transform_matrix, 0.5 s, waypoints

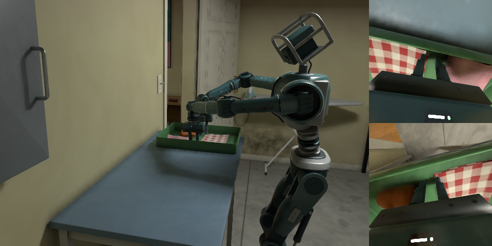R 540 -263 22, -5 1 -100, -100 1 5, 26. L 544 -8 24, -5 0 -100, 100 -1 -5, 26. Base. Camera 214 1590 561, 23 -94 -25, -97 -24 2
right matrix: -0.006 -0.999 -0.048 0.540 -1.000 0.005 0.005 -0.263 -0.005 0.048 -0.999 0.022; gripper: 0.026
left matrix: 0.013 0.999 -0.048 0.544 1.000 -0.013 -0.001 -0.008 -0.001 -0.048 -0.999 0.024; gripper: 0.026
base: 0.000 0.000 0.000

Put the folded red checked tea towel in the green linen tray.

right matrix: -0.006 -0.999 -0.035 0.542 -1.000 0.006 0.007 -0.263 -0.007 0.035 -0.999 0.032
left matrix: 0.014 0.999 -0.034 0.546 1.000 -0.014 0.005 -0.008 0.004 -0.034 -0.999 0.034
